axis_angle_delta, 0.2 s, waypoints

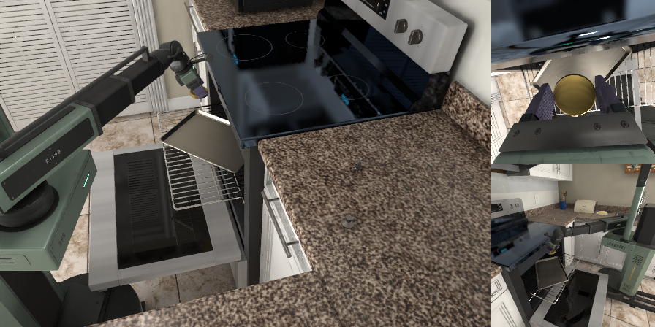R 433 624 260, 47 12 -88, 26 -97 1, 68. Base. Camera 597 -641 1054, 0 73 -68, 100 0 0

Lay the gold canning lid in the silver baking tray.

position: 0.0 0.0 -2.7; rotation: 0.22 -0.98 -0.01 0.9; gripper: 5.8
base: 0.0 0.0 0.0
